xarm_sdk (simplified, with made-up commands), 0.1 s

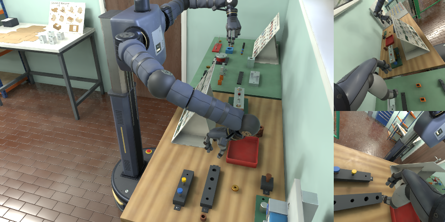R 482 -407 940, -5 4 -100, -86 51 6, 30, tips 15 24 125, 24 69 126, 6 70 125, -10 40 66, -21 39 59. L 418 399 1094, 0 0 -100, -33 94 0, 57, tips 15 -11 124, 24 -82 125, 6 -83 126, -10 -40 66, -21 -40 59. Base. Camera 577 -1198 1672, -28 78 -56, 95 31 -4
right.set_servo_cartesian([481.8, -406.9, 940.2, 176.4, 0.5, -120.5])
right.set_gripper_position(268)
right.move_thumb(14.6, 24.1, 124.7)
right.move_index(23.6, 69.1, 125.5)
right.move_middle(6.4, 69.5, 125.1)
right.move_ring(-9.7, 40.0, 65.6)
right.move_little(-21.1, 39.5, 59.1)
left.set_servo_cartesian([417.9, 399.4, 1093.9, -179.9, 0.0, -160.7])
left.set_gripper_position(501)
left.move_thumb(15.3, -10.8, 124.5)
left.move_index(23.7, -82.2, 125.3)
left.move_middle(6.3, -82.6, 125.5)
left.move_ring(-9.7, -40.1, 65.8)
left.move_little(-21.1, -39.6, 59.2)
base.move(0.0, 0.0, 0.0)

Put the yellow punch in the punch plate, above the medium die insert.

right.set_servo_cartesian([447.4, -449.0, 936.1, 176.9, 0.6, -124.5])
right.move_thumb(14.8, 24.0, 124.7)
right.move_index(23.6, 69.2, 125.5)
right.move_middle(6.4, 69.6, 125.1)
right.move_ring(-9.8, 39.9, 65.6)
right.move_little(-21.5, 39.5, 58.5)
left.set_servo_cartesian([417.6, 399.4, 1093.8, -179.9, 0.1, -160.7])
left.set_gripper_position(499)
left.move_thumb(15.3, -11.1, 124.5)
left.move_index(23.7, -82.4, 125.3)
left.move_middle(6.2, -82.9, 125.5)
left.move_ring(-9.8, -40.2, 65.4)
left.move_little(-20.9, -39.6, 59.3)
